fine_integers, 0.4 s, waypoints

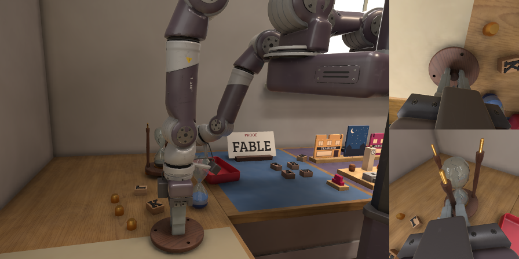R 475 249 106, 79 36 -50, 42 -91 0, 12. L 170 417 30, 1 0 -100, 90 -43 0, 20. Base. Camera -255 704 365, 77 -60 -21, -61 -79 3
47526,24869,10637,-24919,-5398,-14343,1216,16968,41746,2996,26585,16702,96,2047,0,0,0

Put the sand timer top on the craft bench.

47570,24882,10499,-24914,-5396,-14335,0,17010,41836,2605,26579,16702,71,4090,-17,1,-1
